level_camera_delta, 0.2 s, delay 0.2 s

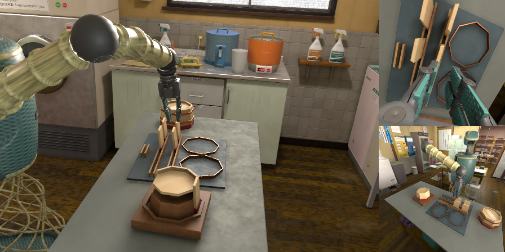R -39 546 1331, 15 99 1, 98 -15 -9, 24. Camera 724, 2 40 91, 100 -4 0

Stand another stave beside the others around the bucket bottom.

R496526524499500504500
